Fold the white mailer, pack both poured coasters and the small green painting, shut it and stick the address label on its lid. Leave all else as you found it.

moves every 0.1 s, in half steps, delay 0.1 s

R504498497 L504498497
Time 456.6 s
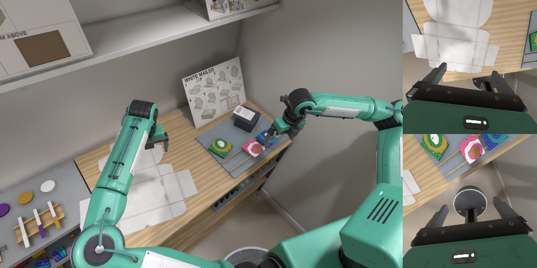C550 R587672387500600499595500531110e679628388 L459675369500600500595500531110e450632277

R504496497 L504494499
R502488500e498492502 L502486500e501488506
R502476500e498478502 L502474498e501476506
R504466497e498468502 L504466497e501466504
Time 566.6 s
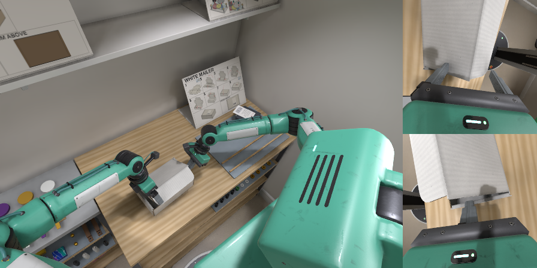C550 R495725379461586468437500578000e607655402 L463709344525597494567478429097e399626275

L498520500517500517500
L498524498524500520485
L496520503526500522500
L495514505524500522486
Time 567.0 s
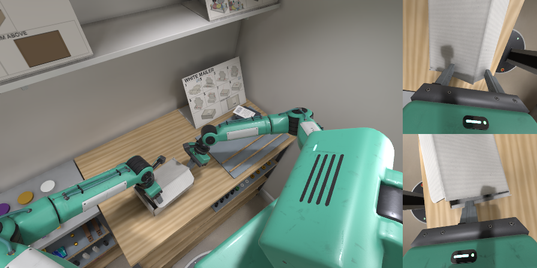C550 R495725379461586468437500578000e607655402 L463713345512599507568497427074e399626275

L493506507519500519500
L495504505515500514488
L496506503512500512500e501500504
L500512500510500510500
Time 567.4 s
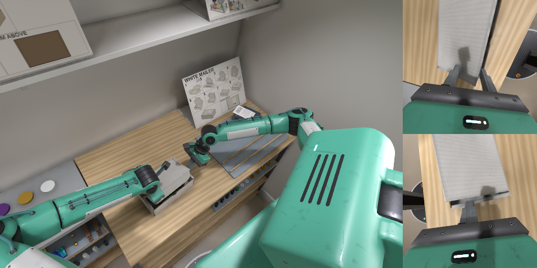C550 R495725379460586468437500578000e607655402 L462715346499598522567517428050e400626276

L504516497507500507500
L507520493
L507524491498500498500
L509526490493500493524
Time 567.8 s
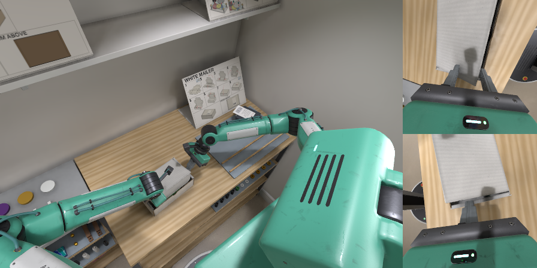C550 R495725379461586468437500578000e607655402 L463719345496597525567521429051e400629277

L514522485488500488500
L519518481483500485526
L517516481483500483500
L512516486483500483500e503506504
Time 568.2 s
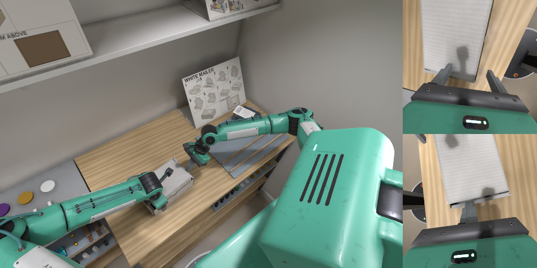C550 R495725379461586468437500578000e607655402 L466723341505599514568507427085e400631277

L507518493e503506506
L504520497e503508506
L502514498e502512502
L502510498498502498500e503508504
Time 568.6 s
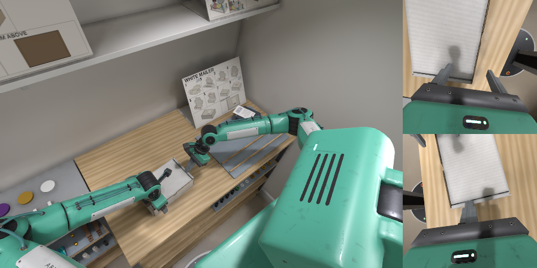C550 R495725379460586468437500578000e607655402 L466726341509599511569502427085e401632277

hold
hold
R504470499 L500474500501500494500
R507434505502502498500 L497440505503500491500
